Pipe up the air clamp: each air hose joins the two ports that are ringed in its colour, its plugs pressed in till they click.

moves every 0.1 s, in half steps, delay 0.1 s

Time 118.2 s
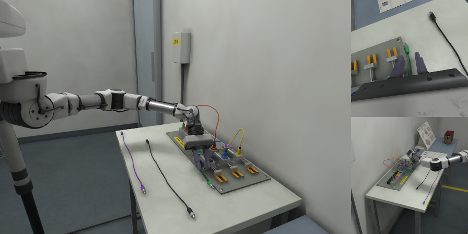C519 R534602413519572433404500472028e435551472

R505506492500496500496
R510514482502492499500
R515524469503490501500
R521530463503490501500e523500488
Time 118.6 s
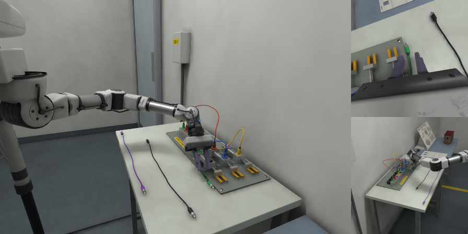C519 R535604412521572434405500470028e435551471

R518532462
R512530471
R505522482
R502514489
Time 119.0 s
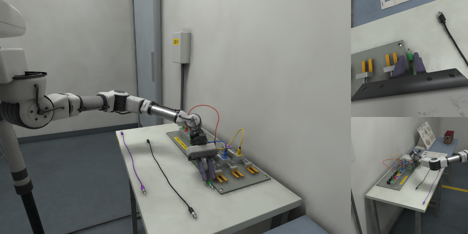C519 R538610405524573435406500466024e439553469

R494506494
R486506490
R478508488
R472508487
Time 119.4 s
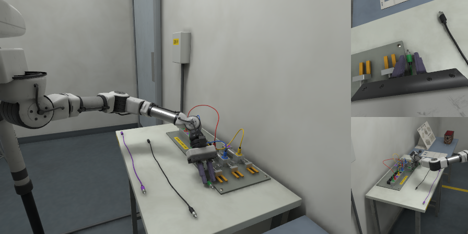C519 R538611403525572436406501465025e439553469

R477512491
R487514494
R499508498
R500502500
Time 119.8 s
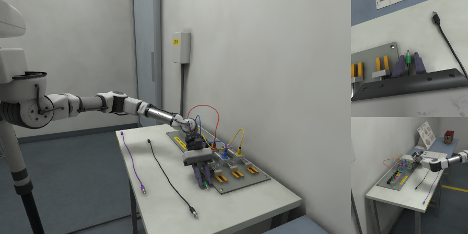C519 R534613401524572435406501466024e437554470

hold
R500502500500500500475
hold
hold
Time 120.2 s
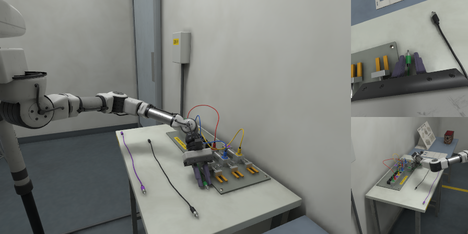C519 R534613401524572435406501466024e437554470

hold
hold
hold
hold
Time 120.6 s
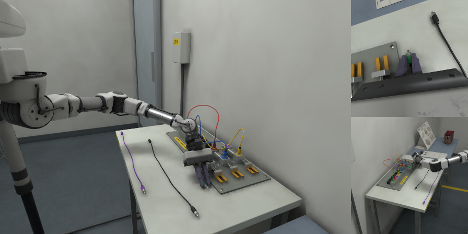C519 R534613402524572435406501466013e437554470

hold
hold
hold
hold
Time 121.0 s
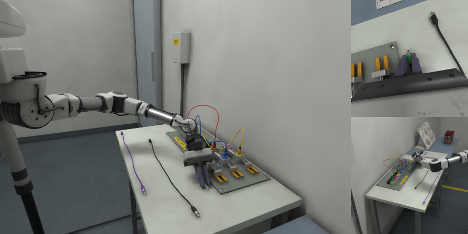C519 R534613402524572435406501466013e437554470

R500490500502500499500
R499474503505502497500e500472504
R501448509514504489500e495444510
R500426514522508483500e495424510
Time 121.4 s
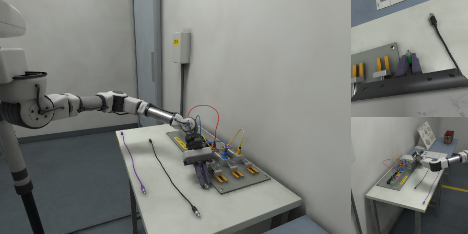C519 R534611402525573436406502466013e437552470

R497408525533514481500
R495398537541520486500
R490398547545528492500e501390490
R488402555544532498500e505400482
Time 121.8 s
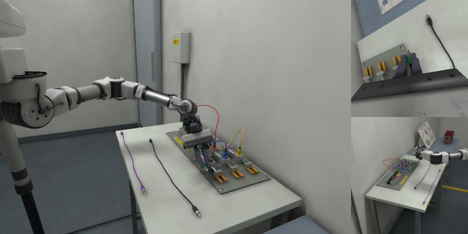C519 R533593406528582451405519477013e435534472

R485418569543534501500e496414483
R483434580542536502500e493432485
R480450587542538499500e486444490
R481460588543536496500e479458497
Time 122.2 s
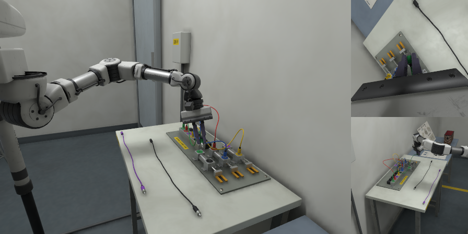C519 R530576420520594473403523507013e435516469

R487474582544534491500e477480505
R493486571545530488500e479494509
R503510556545528485500e485508510
R510530541546526482500e493512507
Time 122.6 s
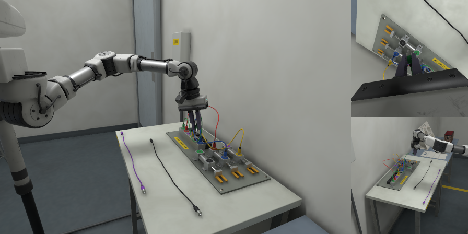C519 R527570436522598498410521537013e430511469

R515546531547522481500
R517552527552520481500
R518552524552516481500e519518497
R517550522552514481500e527530497
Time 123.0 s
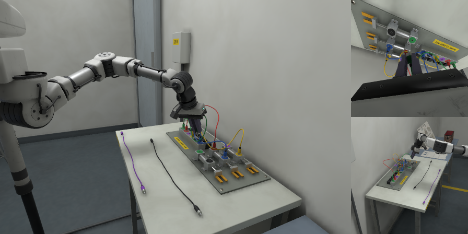C519 R530578444535590526420515558013e430512470

R515550519545510485500e531526492
R513548516537508488500e532516487
R508544509525504491500
R503538505514502496500
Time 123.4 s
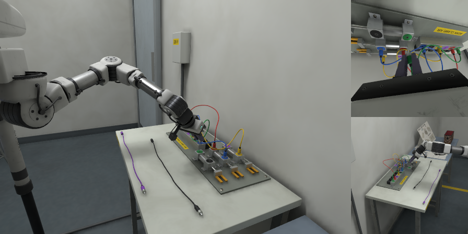C519 R533588448547573549426503567013e436517468

R501526502
R500512500
R500504500
hold
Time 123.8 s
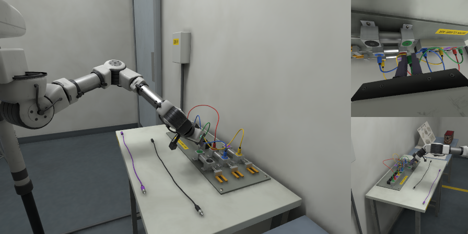C519 R534594448549569553426500568013e438520468

hold
hold
hold
hold
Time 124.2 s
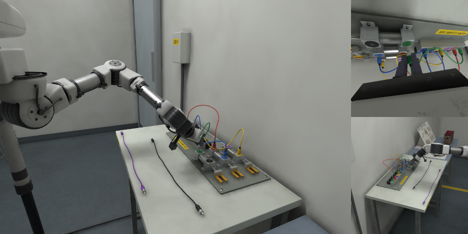C519 R534594448549569553426500567013e438520468

hold
hold
hold
hold
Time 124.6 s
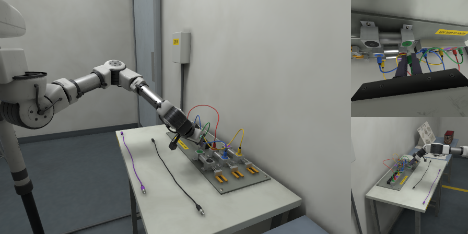C519 R534594448549570553426500567013e438520468

hold
R500506500
R500512500
R499520498501500502500
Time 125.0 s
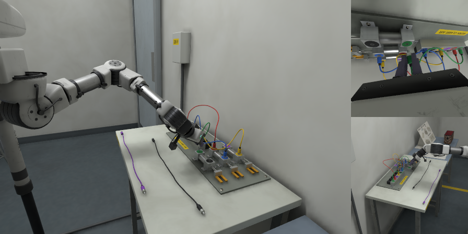C519 R534594448549570553426500567013e438520468

R499522498
R500524500e511508495
R500524500
R499526498
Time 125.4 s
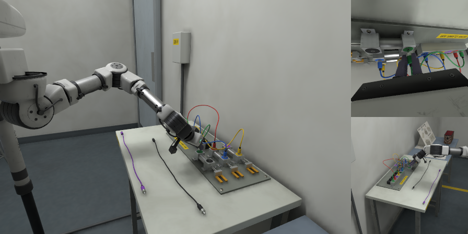C519 R534599448548569554426499567013e440523468

R500528500
R500532500499500503500
R500528500
R500518500
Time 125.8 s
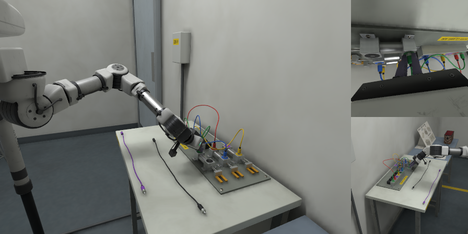C519 R533601448549568554426499567013e441524467

R500508500
R500502500
R500498500
hold
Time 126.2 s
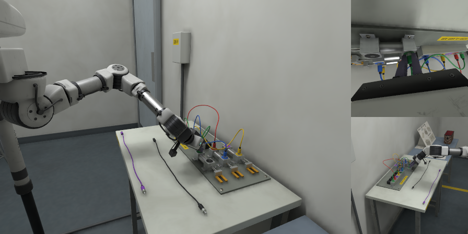C519 R534601448548569554426499567012e441524468

hold
hold
hold
hold
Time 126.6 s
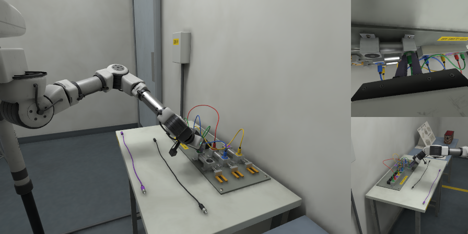C519 R534601448548569554426499567012e440524468

hold
hold
hold
hold
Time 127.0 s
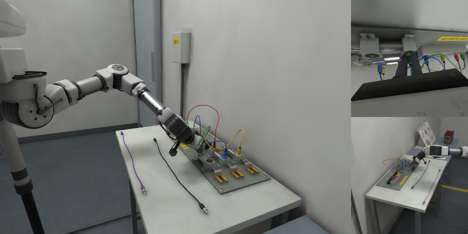C519 R534601448548570554426499567012e440524468

hold
hold
hold
hold
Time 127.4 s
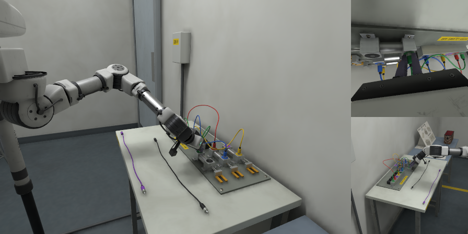C519 R534601448548570554426499567012e440524468

hold
hold
hold
hold
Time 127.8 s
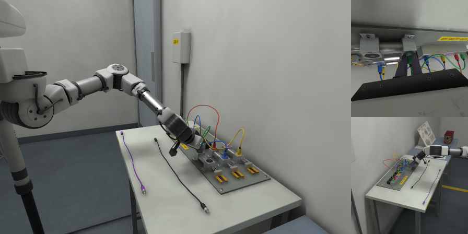C519 R534601448548570554426499567012e440524468

hold
hold
hold
hold
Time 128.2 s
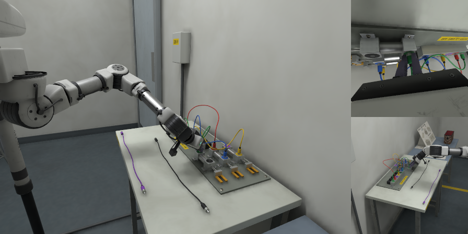C519 R534601448548570554426499567012e440524468

R500498500500500500516
Re502490496
hold
hold
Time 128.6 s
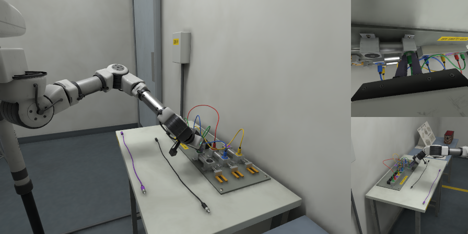C519 R534601448548570554426499567012e441524467

hold
hold
R498498497
R492490491
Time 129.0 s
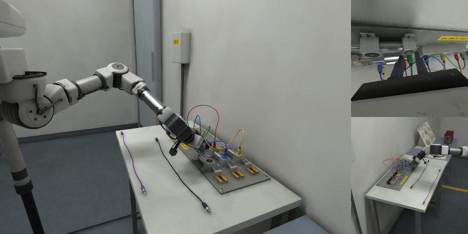C519 R534600448548570554426499567028e441523467

R484478486501502502500
R474468481504504509500
R465460480506508517500
R457460489511514528500
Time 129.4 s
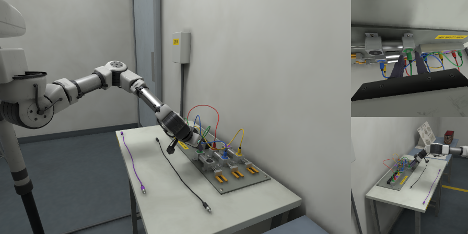C519 R530597446547570554427496568028e440520467

R451464505515520538500e478464502
R448470522515526545500e467480512
R447474532514528548500e461498521
R447474539513530549500e460496519
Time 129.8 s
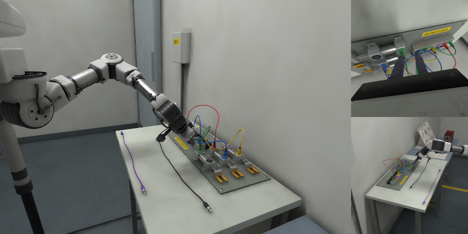C519 R521589446536575555441473576028e435513468

R446476538511532550500e459502522
R445476540510534548500e458502520
R445480540508536549500e458508520
R446488542507536548500e461496513
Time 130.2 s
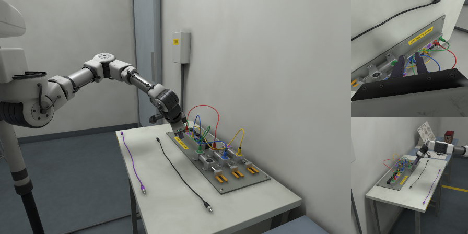C519 R510584454521581555472451583028e426513472

R447500544507536548500
R448508545506538546500
R448516548506538546500
R449518550506536546500e472508511
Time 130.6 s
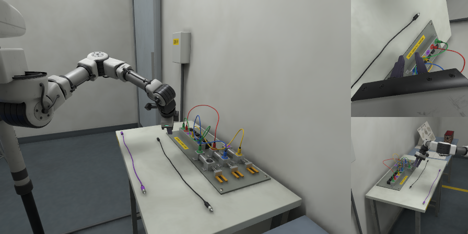C519 R499583462508583555512444582028e419511474

R451520549504536547500e475518514
R451520549503536548500
R451520549503536548500
R449518547503534548500
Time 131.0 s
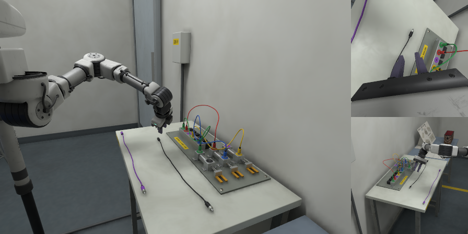C519 R488587473495582558550452572028e414513476

R451520546501532549500
R457524540498532549500
R464530533495530548500
R474538522495526544500e526508495
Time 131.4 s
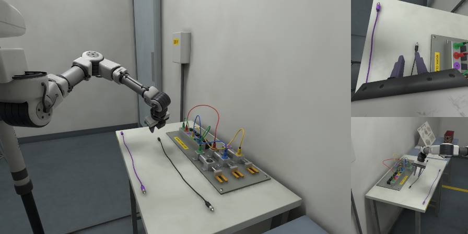C519 R478592482481577561578474557028e412511476

R484544513497520535500e533514495
R493542504498512523500
R497534499499506513500
R499522498
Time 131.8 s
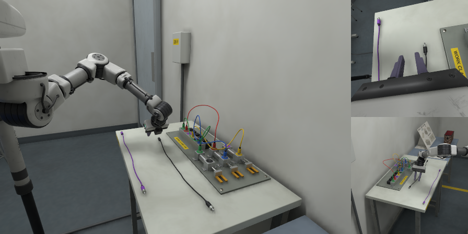C519 R475600485471573562589498545028e417514476

R500510500
R500504500
R500502500
hold
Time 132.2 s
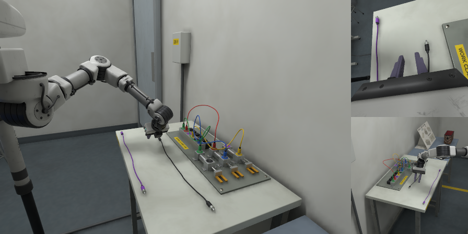C519 R474603485470572562590500544028e419516476

hold
hold
hold
hold
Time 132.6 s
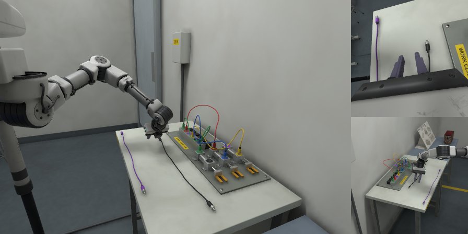C519 R474603485470572562590499544028e419516476

hold
hold
hold
hold
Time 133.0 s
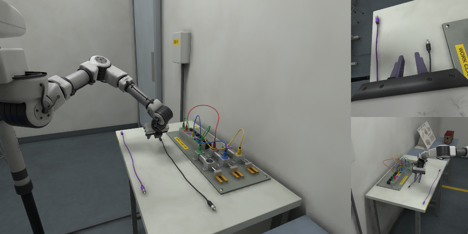C519 R474603485470572562590499544028e419516476

hold
hold
hold
hold
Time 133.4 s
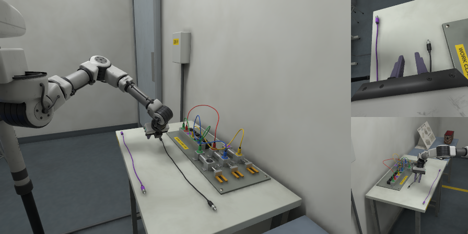C519 R474603485470572562590499544028e419516476

hold
hold
hold
hold
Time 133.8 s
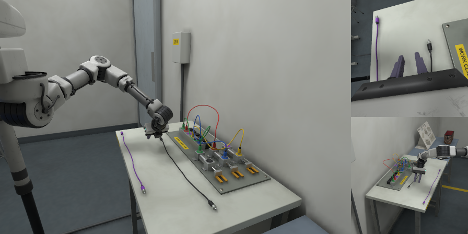C519 R474603485470572562590499544028e419516476

hold
hold
hold
hold
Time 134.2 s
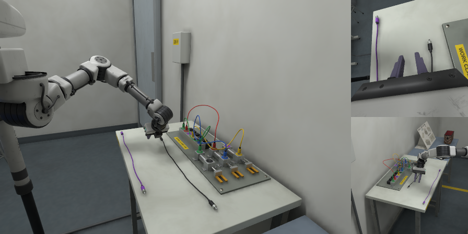C519 R474603485470572562590499544028e419516476

hold
hold
hold
hold
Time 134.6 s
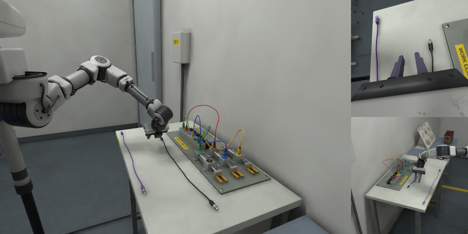C519 R474603485470572562590499544028e419516476

hold
hold
hold
hold
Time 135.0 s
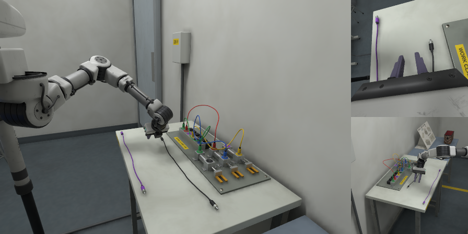C519 R474603485470572562590499544028e419516476

hold
hold
hold
hold
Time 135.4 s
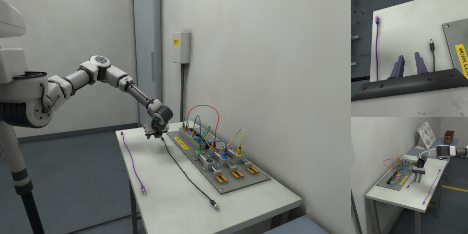C519 R474603485470572562590499544028e419516476

hold
hold
hold
hold
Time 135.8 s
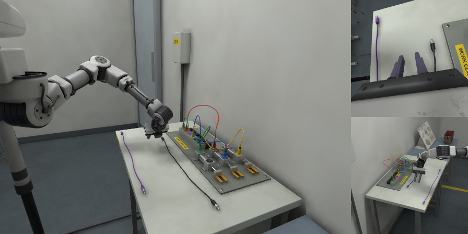C519 R474603485470572562590499544028e419516476

hold
hold
hold
hold
